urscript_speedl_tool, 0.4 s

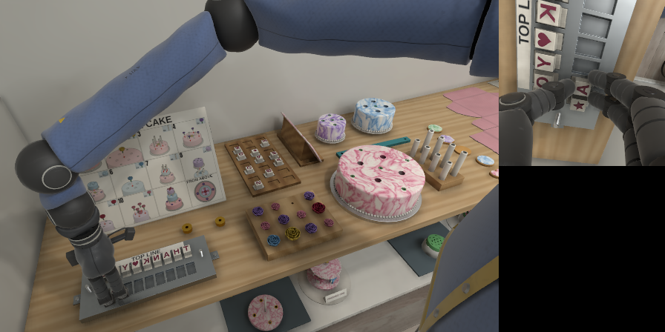R -342 669 380, 0 100 -3, 47 -2 -88, 15, tips 0 -20 176, 15 17 178, -15 19 178. Camera 1563, -2 64 77, 100 3 0

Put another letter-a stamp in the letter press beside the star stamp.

speedl(in_tool([0.000, 0.000, 0.000, 0.00, 0.00, 0.00]), a=5)
rq_move(220)
set_thumb([0.000, -0.016, 0.003])
set_index([0.000, 0.012, 0.001])
set_middle([0.000, 0.020, 0.004])
